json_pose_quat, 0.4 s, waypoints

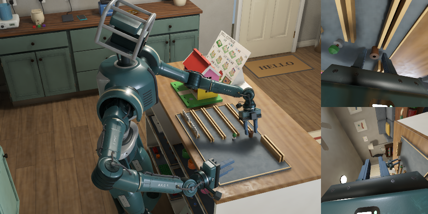R 489 -287 275, 74 68 -1, -1 0 -100, 24. L 620 266 39, 15 -31 -94, 90 45 0, 44. Base. Camera 415 -1360 1213, -15 83 -54, 99 16 -2
{"right": {"position": [0.489, -0.287, 0.275], "rotation": [0.645, -0.649, 0.288, -0.282], "gripper": 0.024}, "left": {"position": [0.620, 0.266, 0.039], "rotation": [0.148, 0.519, 0.837, -0.091], "gripper": 0.044}, "base": [0.000, 0.000, 0.000]}

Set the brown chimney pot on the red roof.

{"left": {"position": [0.619, 0.266, 0.034], "rotation": [0.148, 0.518, 0.838, -0.090]}}
